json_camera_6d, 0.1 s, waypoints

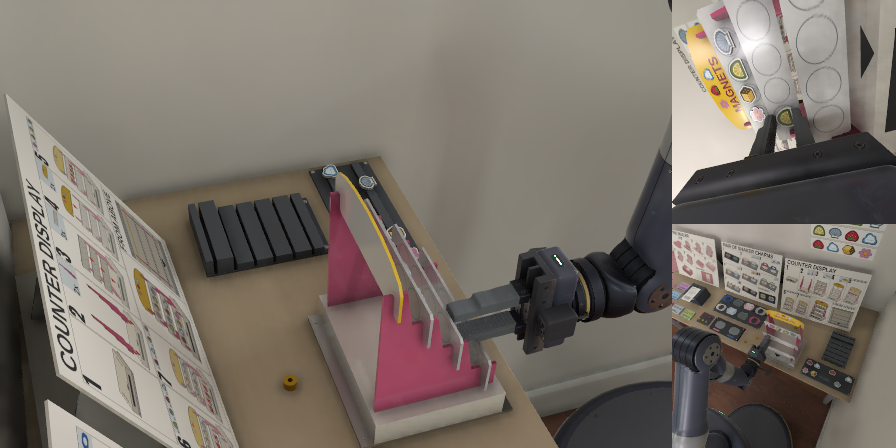R 129 103 930, -95 22 -22, 2 75 66, 25. Base. Camera 788, 3 -76 -65
{"arm": {"position": [0.129, 0.103, 0.930], "rotation": [-0.307, -0.622, 0.720, 0.023, 0.752, 0.659], "gripper": 0.025}, "base": [0.000, 0.000, 0.000]}

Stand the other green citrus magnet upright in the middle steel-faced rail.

{"arm": {"position": [0.127, 0.103, 0.928], "rotation": [-0.307, -0.622, 0.721, 0.023, 0.752, 0.659], "gripper": 0.025}, "base": [-0.001, 0.000, 0.000]}
